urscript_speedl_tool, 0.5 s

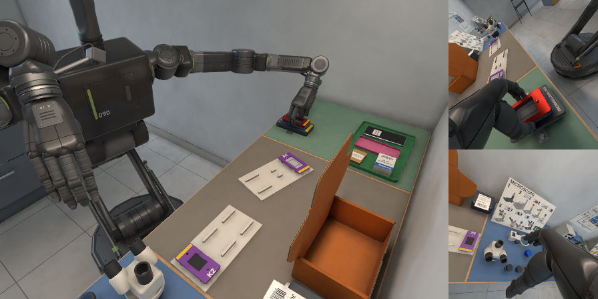R -252 334 364, 0 100 0, 51 0 -86, 96, tips 15 -12 123, 21 106 124, 4 106 125, -13 107 122, -28 104 102. L 287 616 996, -1 100 1, 62 0 78, 50, tips 15 -14 124, 23 -78 125, 6 -78 125, -10 -43 56, -22 -42 51. Base. Camera 1438, -1 61 79, 100 2 0

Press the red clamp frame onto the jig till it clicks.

speedl(in_tool([-0.002, -0.001, -0.001, 0.00, 0.00, 0.00]), a=5) # right
rq_move(0) # right
set_thumb([0.000, 0.000, 0.000]) # right
set_index([0.000, 0.000, 0.000]) # right
set_middle([0.000, 0.000, 0.000]) # right
set_ring([0.000, 0.000, 0.000]) # right
set_little([0.000, 0.000, 0.000]) # right
speedl(in_tool([0.001, -0.001, 0.017, 0.00, 0.00, 0.00]), a=5) # left
rq_move(162) # left
set_thumb([0.000, 0.000, 0.000]) # left
set_index([0.000, 0.000, 0.000]) # left
set_middle([0.000, 0.000, 0.000]) # left
set_ring([0.000, 0.000, 0.000]) # left
set_little([0.000, 0.000, 0.000]) # left
set_base([0.000, 0.000, 0.000])
